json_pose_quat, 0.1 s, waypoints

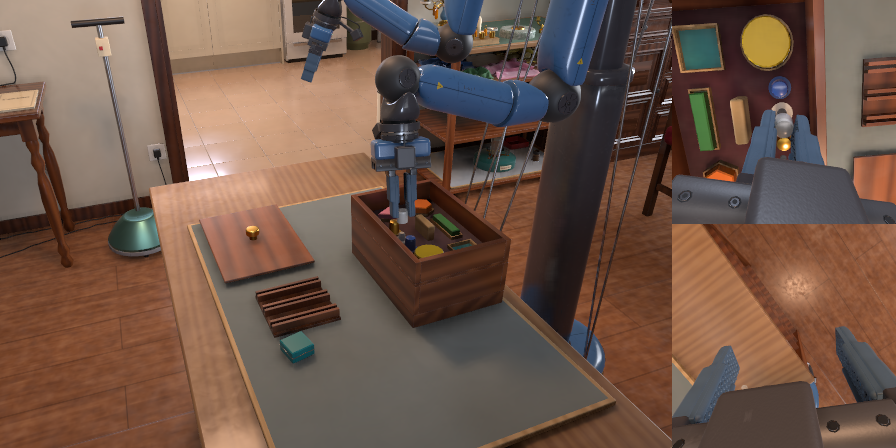R 471 -343 1022, 32 -10 -94, -31 -95 0, 94. L 427 309 943, 2 28 -96, 100 -9 -1, 18. Base. Camera 726 1176 1436, -18 -85 -50, -98 21 -2
{"right": {"position": [0.471, -0.343, 1.022], "rotation": [0.028, 0.973, -0.152, 0.169], "gripper": 0.094}, "left": {"position": [0.427, 0.309, 0.943], "rotation": [0.097, -0.731, -0.668, -0.101], "gripper": 0.018}, "base": [0.000, 0.000, 0.000]}

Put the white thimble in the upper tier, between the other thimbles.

{"right": {"rotation": [0.027, 0.974, -0.153, 0.167]}, "left": {"position": [0.427, 0.309, 0.915], "rotation": [0.093, -0.733, -0.665, -0.105], "gripper": 0.013}}
